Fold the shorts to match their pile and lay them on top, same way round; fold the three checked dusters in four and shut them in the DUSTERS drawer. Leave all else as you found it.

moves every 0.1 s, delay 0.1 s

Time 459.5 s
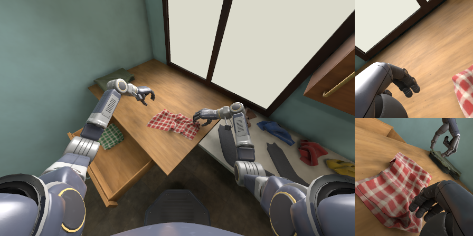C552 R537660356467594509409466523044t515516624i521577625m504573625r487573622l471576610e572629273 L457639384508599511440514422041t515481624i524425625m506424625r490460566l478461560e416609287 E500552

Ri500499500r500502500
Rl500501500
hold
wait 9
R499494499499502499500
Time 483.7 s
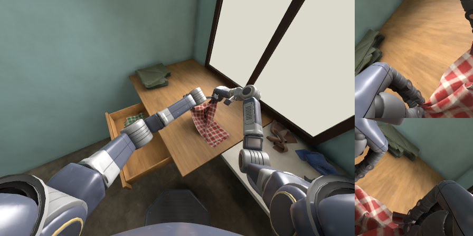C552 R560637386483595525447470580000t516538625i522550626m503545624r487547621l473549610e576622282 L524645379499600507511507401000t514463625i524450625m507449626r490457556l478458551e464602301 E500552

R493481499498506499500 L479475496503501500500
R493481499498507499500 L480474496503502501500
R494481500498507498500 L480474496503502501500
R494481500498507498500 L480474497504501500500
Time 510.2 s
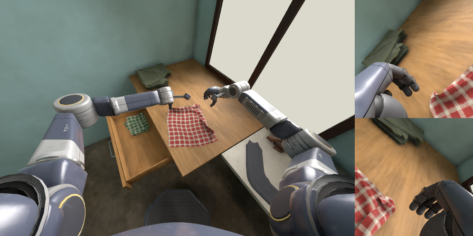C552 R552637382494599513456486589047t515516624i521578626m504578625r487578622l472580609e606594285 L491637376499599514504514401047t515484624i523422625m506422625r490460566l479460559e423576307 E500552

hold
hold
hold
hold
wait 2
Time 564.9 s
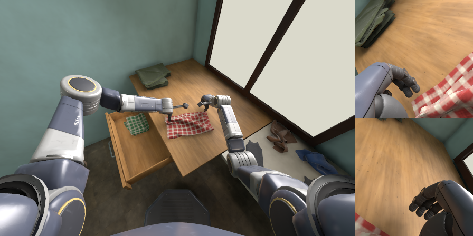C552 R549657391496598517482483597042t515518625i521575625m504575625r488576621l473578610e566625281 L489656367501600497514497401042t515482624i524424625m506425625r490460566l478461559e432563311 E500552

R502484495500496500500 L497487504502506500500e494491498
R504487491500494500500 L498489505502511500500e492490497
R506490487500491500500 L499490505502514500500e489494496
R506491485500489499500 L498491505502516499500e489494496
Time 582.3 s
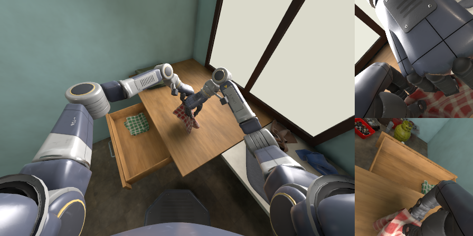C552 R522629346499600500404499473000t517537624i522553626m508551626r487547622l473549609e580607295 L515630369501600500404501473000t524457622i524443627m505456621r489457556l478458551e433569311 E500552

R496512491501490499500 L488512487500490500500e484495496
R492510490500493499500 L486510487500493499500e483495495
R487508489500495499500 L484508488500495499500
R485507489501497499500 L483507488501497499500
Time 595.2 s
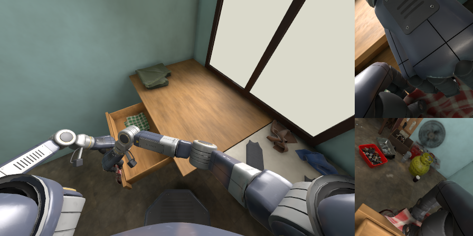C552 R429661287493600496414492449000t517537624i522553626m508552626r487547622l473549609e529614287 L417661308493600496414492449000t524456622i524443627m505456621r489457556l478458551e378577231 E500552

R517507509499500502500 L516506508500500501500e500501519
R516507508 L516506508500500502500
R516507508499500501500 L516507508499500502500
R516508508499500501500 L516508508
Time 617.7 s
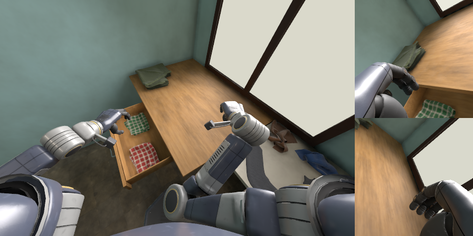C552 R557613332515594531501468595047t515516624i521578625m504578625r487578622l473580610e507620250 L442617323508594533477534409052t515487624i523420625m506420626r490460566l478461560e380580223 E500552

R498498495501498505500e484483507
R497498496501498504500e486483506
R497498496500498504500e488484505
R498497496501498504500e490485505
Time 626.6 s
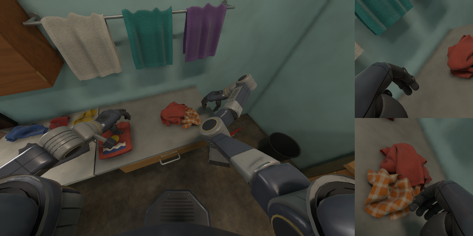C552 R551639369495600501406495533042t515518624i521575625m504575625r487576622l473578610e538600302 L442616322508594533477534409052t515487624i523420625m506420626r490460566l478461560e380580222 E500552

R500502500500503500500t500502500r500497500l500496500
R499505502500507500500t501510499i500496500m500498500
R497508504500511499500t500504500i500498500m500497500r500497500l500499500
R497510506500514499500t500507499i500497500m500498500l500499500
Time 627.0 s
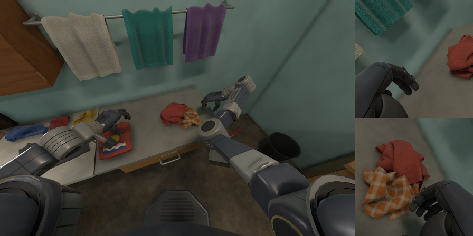C552 R551641370495600502409495540036t515523624i521574625m504574625r487573622l473575610e537601302 L442616322508594533477534409052t515487624i523420625m506420626r490460566l478461560e380580222 E500552

R497511506500515500500t501515496i500492499m500495499
R497512506500515500500t500502500i500499500m500499500e488504493
R497511506500515499500t500494501
R497511506500515499500i500503501m500501501
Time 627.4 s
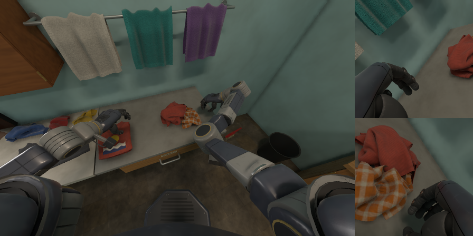C552 R549646373496600502420496560024t516531623i521569625m504571625r487572622l473574610e532603298 L442616322508594533477534409052t515487624i523420625m506420626r490460566l478461560e380580222 E500552

R497511506500515499500
R497511506500515499500
R497511506500515499500
R497512506500515500500
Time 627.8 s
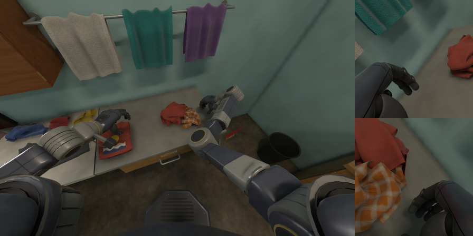C552 R548651376498600502436497577034t515522624i521571626m504572626r487572622l473574610e527606294 L442616322508594533477534409052t515487624i523420625m506420626r490460566l478461560e380580222 E500552

R496512504500512500500
R496513501500510500500
R496514500500509500500
R495513500500507500500
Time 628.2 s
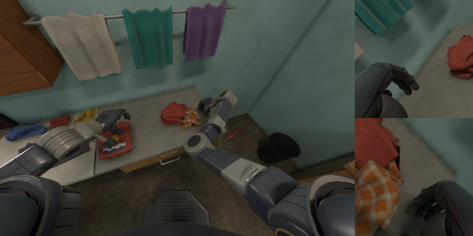C552 R546657378499600502452498588034t515522624i521571626m504572626r487572622l473574610e524609290 L442616322508594533477534409052t515487624i523420625m506420626r490460566l478461560e380580222 E500552

R494509498500504500500e494501495
R493505497500502500500
R492502497
R492501496
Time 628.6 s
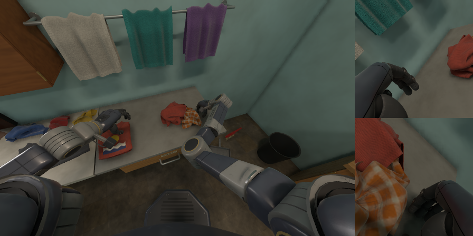C552 R543661377499600501457498590034t515522624i521571626m504572626r487572622l473574610e522610288 L442616322508594533477534409052t515487624i523420625m506420626r490460566l478461560e380580222 E500552

R493500496
R495501497
hold
hold
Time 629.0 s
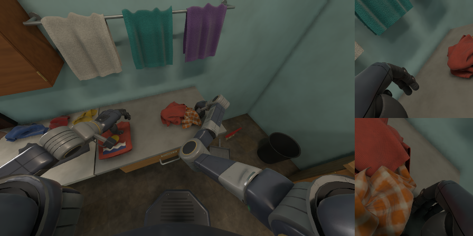C552 R540662376499600501457498590034t515522624i521571626m504572626r487572622l473574610e520611285 L442616322508594533477534409052t515487624i523420625m506420626r490460566l478461560e380580222 E500552

R501499499
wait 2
R500500499
R501501499
R501502499
R501503499
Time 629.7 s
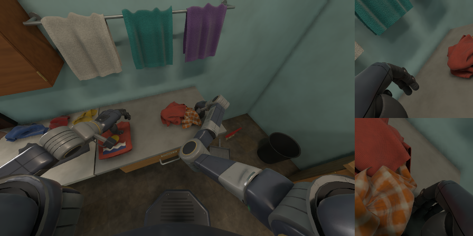C552 R540662376499600501457498590034t515522624i521571626m504572626r487572622l473574610e520611285 L442616322508594533477534409052t515487624i523420625m506420626r490460566l478461560e380580222 E500552

R501504499
R501503499
R501502499
R501502499
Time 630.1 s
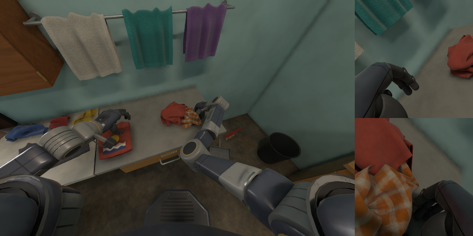C552 R540663376499600502457498590034t515522624i521571626m504572626r487572622l473574610e520611285 L442616322508594533477534409052t515487624i523420625m506420626r490460566l478461560e380580222 E500552

hold
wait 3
Rt500505500i500494500m500495500r500495500l500496500
hold
Ri500494500m500494500r500495500l500496500
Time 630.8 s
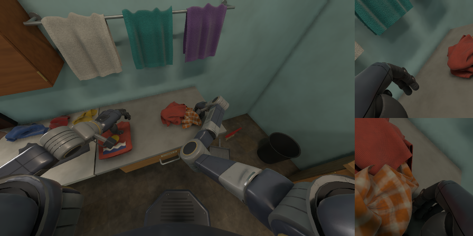C552 R540663376499600502457498590031t515524624i521569626m504569626r487570622l473572610e521611285 L442616323508594533477534409052t515487624i523420625m506420626r490460566l478461560e380580223 E500552

Rt500504500i500494500m500494500r500495500l500495500
Rt500504500i500494500m500494500r500495500l500495500
Rt500504500i500493500m500494500r500495500l500495500
Rt500504500i500493499m500494499r500495500l500494500
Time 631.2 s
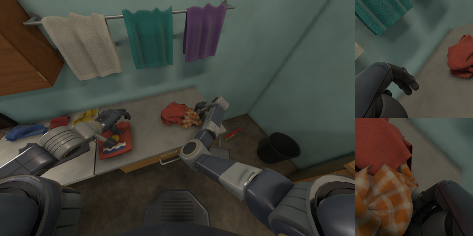C552 R540663377499600502457498590019t515529624i521563626m504562626r487563622l473567610e521611285 L442616323508594533477534409052t515487624i523420625m506420626r490460566l478461560e380580223 E500552

Rt500504500i500493499m500494499r500495500l500494500
Rt500504500i500494500m500495500r500495500l500494500
R500502499t500505500i500495500m500496500r500495500l500494500
Rt499505500i500495500m500496500r500495500l500494500
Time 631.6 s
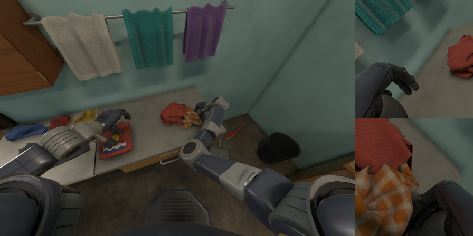C552 R540663376499600502457498590008t515532625i521555626m504555625r487557622l473560610e520611285 L442616323508594533477534409052t515487624i523420625m506420626r490460566l478461560e380580223 E500552

Rt500505500i500495500m500495500r500495500l500494500
Rt500506499i500495499m500495500r500495500l500494500
Rt500507499i500495499m500495500r500495500l500494499
Rt500508499m500496500r500495500
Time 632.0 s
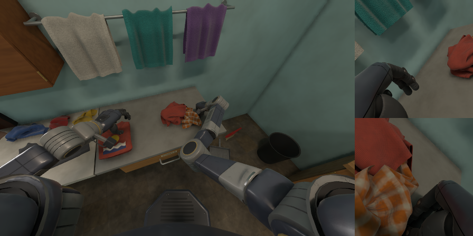C552 R540663377499600501457498590001t515535625i521551626m504550625r487551622l473552610e521611285 L442616323508594533477534409052t515487624i523420625m506420626r490460566l478461560e380580223 E500552

Rt500506500i500499500
Rt501517494i499491496m500497498
R501503499t503531486i498483492m501493496
Rt505541478i496476488m501490494
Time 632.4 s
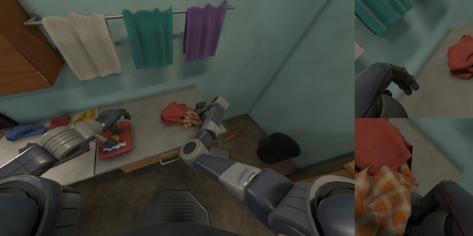C552 R540663377499600502457498590000t515538625i522551626m504546624r487547622l473549609e521611286 L442616323508594533477534409052t515487624i523420625m506420626r490460566l478461560e380580223 E500552

Ri497476488
Rt506537480
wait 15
R502501498
R503499499
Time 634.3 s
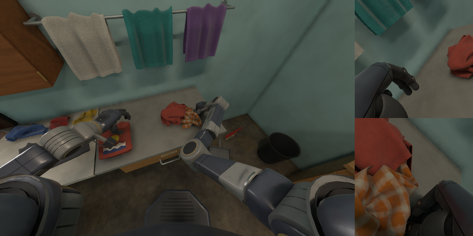C552 R540663377499600502457498590000t514541624i522552626m504545624r487547622l473549609e521611285 L442616323508594533477534409052t515487624i523420625m506420626r490460566l478461560e380580223 E500552

R505497499
R507494500
R509490500
R510489499
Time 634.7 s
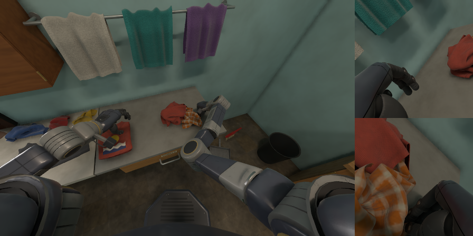C552 R542662377499600501457498590000t514541624i522552626m504545624r487547622l473549609e521611286 L442616322508594533477534409052t515487624i523420625m506420626r490460566l478461560e380580222 E500552

R512489498
R513488498
R513488499
R513488498e502493507
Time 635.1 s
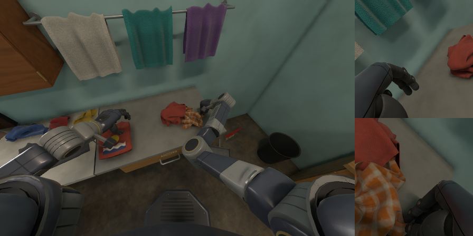C552 R546657376499600501457498590000t514541624i522552626m504545624r487547622l473549609e522610288 L442616322508594533477534409052t515487624i523420625m506420626r490460566l478461560e380580222 E500552

R512486497
R510483496
R510481495
R510482495
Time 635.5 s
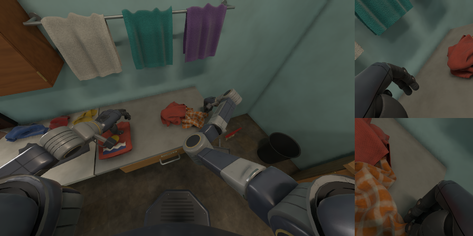C552 R551651376499600502457498590000t514541624i522552626m504545624r487547622l473549609e523608290 L442617322508594533477534409052t515487624i523420625m506420626r490460566l478461560e380580222 E500552

R509485496
R506489497
R503494498
hold
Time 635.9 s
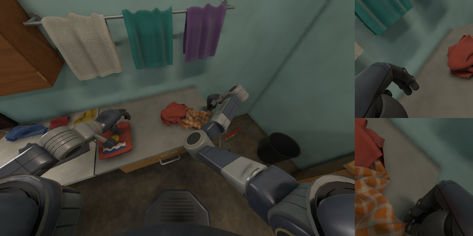C552 R554645374499600502457498590000t514541624i522552626m504545624r487547622l473549609e523606292 L442617322508594533477534409052t515487624i523420625m506420626r490460566l478461560e380580222 E500552

R501499499
hold
hold
hold
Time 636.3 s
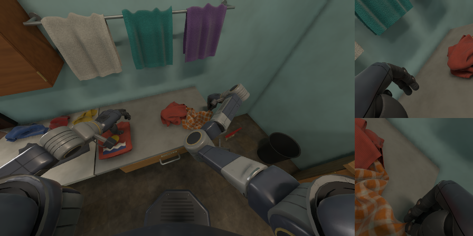C552 R555644374499600501457498590000t514541624i522552626m504545624r487547622l473549609e524606292 L442617322508594533477534409052t515487624i523420625m506420626r490460566l478461560e380580222 E500552

hold
R501495498
R501489497501500500500
R502482495
R503478494502500501500e496492504
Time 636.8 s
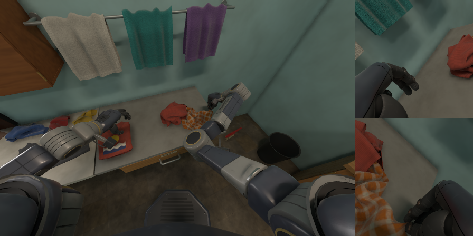C552 R555641373499600502457498590000t514541624i522552626m504545624r487547622l473549609e523605292 L442617322508594533477534409052t515487624i523420625m506420626r490460566l478461560e380580222 E500552

R503476495
R502476495502500501500
R503476494502500501500
R503476494502500501500
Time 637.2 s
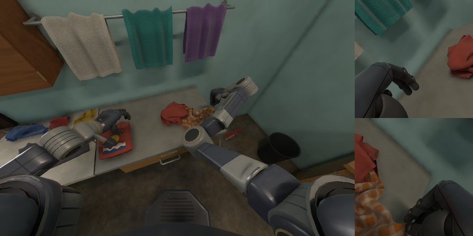C552 R556630371498600505457494590000t514541624i522552626m504545624r487547622l473549609e522602294 L442616322508594533477534409052t515487624i523420625m506420626r490460566l478461560e380580222 E500552

R503477494
R502477495502500501500e498489506
R502476494503500502500
R501476493503500502500
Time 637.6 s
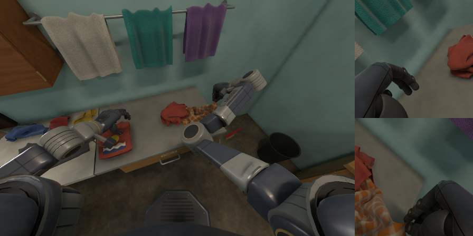C552 R556620369496600508457491590000t514541624i522552626m504545624r487547622l473549609e521598295 L442616322508594533477534409052t515487624i523420625m506420626r490460566l478461560e380580222 E500552

R499477492503500502500
R499477492503500502500
R499477492504500502500
R499477492504500502500e496490502
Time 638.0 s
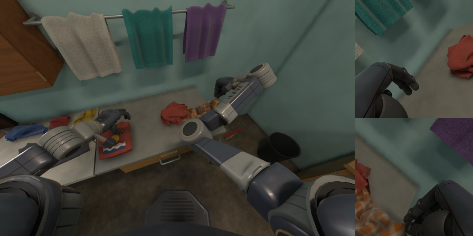C552 R556609367493599513457485589000t514541624i522552626m504545624r487547622l473549609e519595297 L442616322508594533477534409052t515487624i523420625m506420626r490460566l478461560e380580222 E500552

R499477492503500502500e496488503
R500477492503500502500e497490503
R500477492504500502500e498491503
R499477493504500502500e498490503
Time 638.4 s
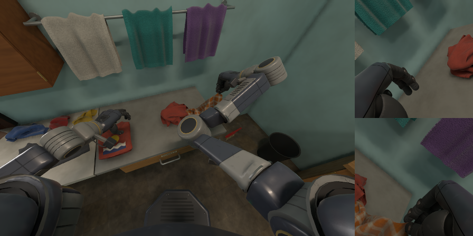C552 R555599364491598519458479588000t514541624i522552626m504545624r487547622l473549609e518591298 L442617322508594533477534409052t515487624i523420625m506420626r490460566l478461560e380580222 E500552

R498477493504500502500e498490503
R499477492504500502500e498489503
R498477493505500502500
R497477493505500503500
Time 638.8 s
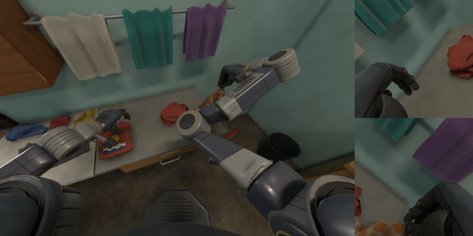C552 R554589361488596525459472587000t514541624i522552626m504545624r487547622l473549609e516587299 L442616322508594533477534409052t515487624i523420625m506420626r490460566l478461560e380580222 E500552

R497477493505500503500
R497477494505500502500
R497477494505500502500
R497478493505500503500
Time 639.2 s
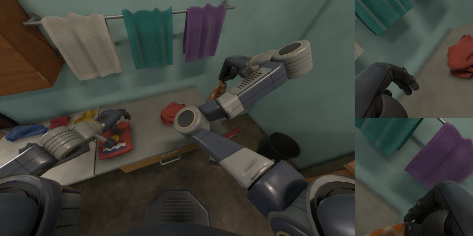C552 R552579359485593533460464584000t514541624i522552626m504545624r487547622l473549609e515582299 L442616322508594533477534409052t515487624i523420625m506420626r490460566l478461560e380580222 E500552

R498482494504499503500e496488501
R499488496503500502500
R500493498
hold
